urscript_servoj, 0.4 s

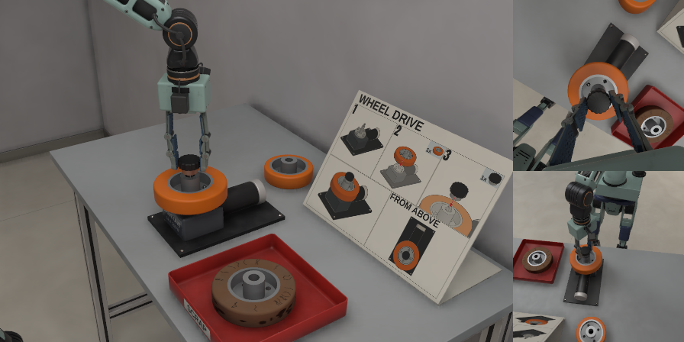R joints -20 38 -30 94 23 54 103, 560 -19 177, 1 0 -100, 85 -52 1, 49. Torso joints 416. Base. Camera 237 -1091 779, 36 79 -49, 91 -41 0
servoj([-0.3424, 0.6660, -0.5296, 1.6375, 0.3970, 0.9392, 1.7903])
rq_move(165)
set_torso([0.416])
set_base([0.000, 0.000, 0.0000])

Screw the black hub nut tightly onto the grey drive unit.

servoj([-0.1955, 0.6291, -0.3209, 1.6381, 0.2425, 0.9047, 1.0288])
rq_move(186)
set_base([0.000, 0.000, 0.0001])
